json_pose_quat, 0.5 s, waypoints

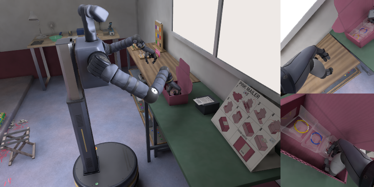R 565 -58 804, -21 -14 -97, 97 -9 -20, 8, tips 17 31 107, 18 63 108, 6 45 72, -10 41 63, -21 39 58. L 496 290 972, 0 0 -100, -99 16 0, 29, tips 15 -24 124, 23 -69 125, 7 -69 125, -10 -40 66, -22 -39 59. Base. Camera 55 -1359 1601, 18 86 -47, 97 -23 -6
{"right": {"position": [0.565, -0.058, 0.804], "rotation": [0.022, -0.728, -0.673, 0.127], "gripper": 0.008, "thumb": [0.017, 0.031, 0.107], "index": [0.018, 0.063, 0.108], "middle": [0.006, 0.045, 0.072], "ring": [-0.010, 0.041, 0.063], "little": [-0.021, 0.039, 0.058]}, "left": {"position": [0.496, 0.290, 0.972], "rotation": [0.002, 0.647, -0.763, 0.000], "gripper": 0.029, "thumb": [0.015, -0.024, 0.124], "index": [0.023, -0.069, 0.125], "middle": [0.007, -0.069, 0.125], "ring": [-0.010, -0.040, 0.066], "little": [-0.022, -0.039, 0.059]}, "base": [0.000, 0.000, 0.000]}

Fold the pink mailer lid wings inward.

{"right": {"position": [0.565, -0.057, 0.839], "gripper": 0.009, "thumb": [0.017, 0.030, 0.107], "index": [0.017, 0.064, 0.108], "middle": [0.006, 0.044, 0.074], "ring": [-0.010, 0.041, 0.066], "little": [-0.021, 0.039, 0.059]}, "left": {"thumb": [0.015, -0.025, 0.124], "index": [0.023, -0.068, 0.125], "middle": [0.006, -0.069, 0.125]}}
